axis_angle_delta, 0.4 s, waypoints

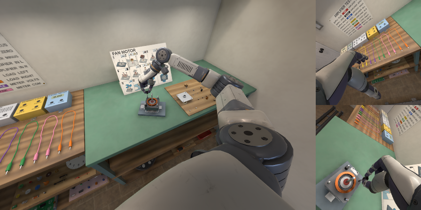R 556 -286 123, -1 0 -100, 43 90 -1, 1, tips 16 34 124, 17 56 125, 6 45 63, -10 42 56, -22 42 51. L 381 400 304, 0 0 -100, -100 0 0, 96, tips 15 12 123, 21 -106 124, 4 -106 125, -13 -107 122, -28 -104 102. Base. Camera 115 -47 530, 55 -40 -73, -59 -81 0

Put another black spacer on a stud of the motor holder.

right position: 0.1 0.1 -0.7; rotation: 0.52 -0.79 0.33 0.6; gripper: 0.0; thumb: 0.1 1.1 -0.3; index: 0.1 -1.1 -0.4; middle: 0.0 0.0 0.0; ring: 0.0 0.0 0.0; little: 0.0 0.0 0.0
left position: 0.0 0.0 0.0
base: 0.0 0.0 0.0
